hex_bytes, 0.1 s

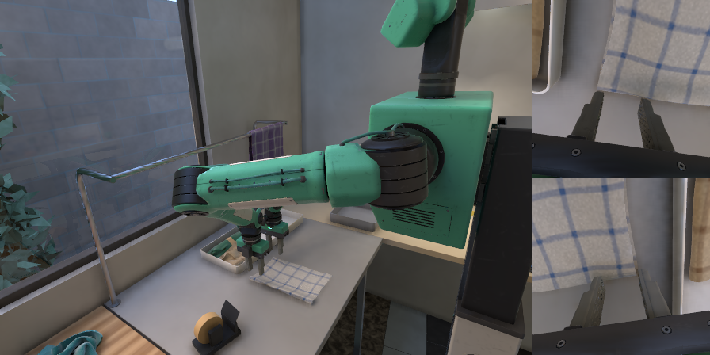R 1 674 1012, 2 100 -3, -83 4 56, 38. L -73 672 890, 4 100 0, 83 -3 -56, 40. Base. Camera 730, -2 34 94, 100 5 0

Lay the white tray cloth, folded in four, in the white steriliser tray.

80A80380A7FE810819A6B8037E8814800804816A31800800800
